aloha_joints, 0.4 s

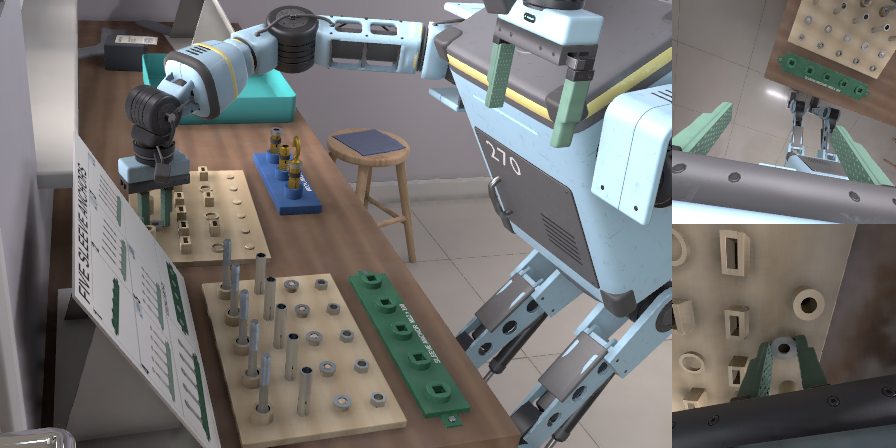R joints 123 30 -111 59 -78 74 107, 656 -292 28, 0 -1 -100, 99 17 0, 27. L joints 25 138 39 108 144 -96 41, 368 278 419, 0 0 -100, 0 -100 0, 110. Torso joints 346. Base. Camera 907 907 689, -40 -79 -47, -91 41 9
[0.435, 2.400, 0.686, 1.878, 2.507, -1.672, 0.714, 1.00, 2.150, 0.527, -1.943, 1.023, -1.365, 1.285, 1.866, 0.24, 0.346, 0.000, 0.000, 0.000]

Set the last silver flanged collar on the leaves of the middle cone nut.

[0.436, 2.400, 0.686, 1.879, 2.507, -1.672, 0.714, 1.00, 2.166, 0.533, -1.939, 1.035, -1.363, 1.299, 1.871, 0.00, 0.346, 0.000, 0.000, 0.000]
